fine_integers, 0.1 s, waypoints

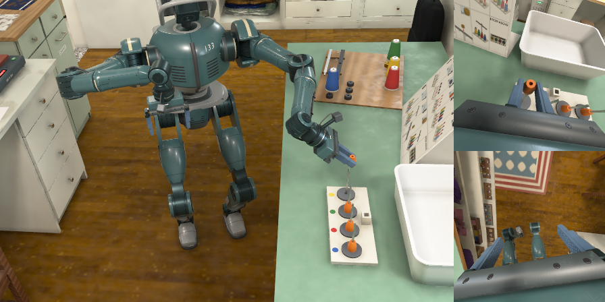R 392 -140 209, 0 0 -100, 0 -100 0, 110. L 676 372 165, 26 73 -64, 94 -34 -1, 24. Base. Camera 1728 -196 1168, -76 14 -63, 23 97 -7
39214,-13979,20942,-31414,3,6,11000,67637,37200,16537,-20238,-14081,-9471,2361,0,0,0

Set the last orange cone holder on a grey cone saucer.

39214,-13979,20944,-31416,1,3,11000,67576,36527,15705,-20237,-14080,-9474,89,26,-15,-1
